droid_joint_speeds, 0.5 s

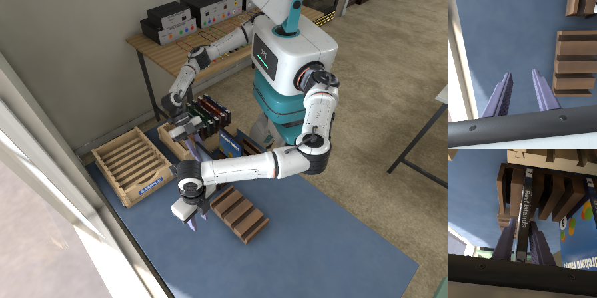R joints 71 2 -79 62 -75 66 118, 452 176 884, -26 63 -73, -93 -37 1, 25. L joints 99 55 -104 69 -83 86 -46, 538 440 928, 0 0 -100, -85 -52 0, 38. Torso joints 354. Base. Camera 565 794 1693, -20 -61 -77, -95 32 -1

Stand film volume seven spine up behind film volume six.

[0.02, 0.00, 0.01, 0.02, 0.01, 0.01, 0.02, 0.92, 0.00, 0.00, 0.00, 0.00, 0.00, 0.00, 0.00, 0.70, 0.000, 0.000, 0.000, 0.000]
